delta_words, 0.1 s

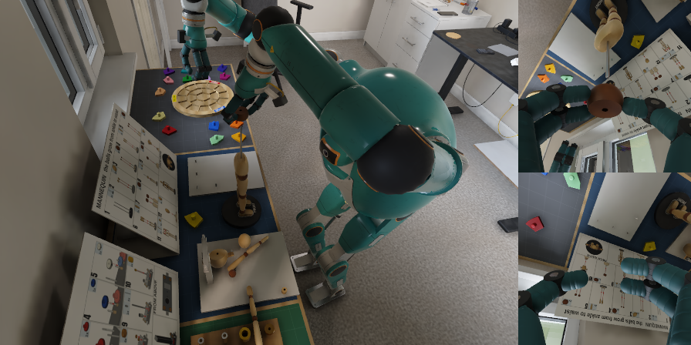R -178 469 815, -10 98 -15, 61 -6 -79, 32, tips 0 -25 129, 12 24 131, -12 23 130. L -28 428 581, -26 94 23, -63 1 -78, 30, tips 0 25 129, 12 -21 131, -12 -21 131. Base. Camera 822, 3 73 68, 100 -4 0

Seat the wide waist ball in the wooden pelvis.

R right 0 tipaway 0 close 1t500500500i500500500m500500500 L down 5 near 1 tipaway 0 close 15t500496499i500503499m500505498 B500500500
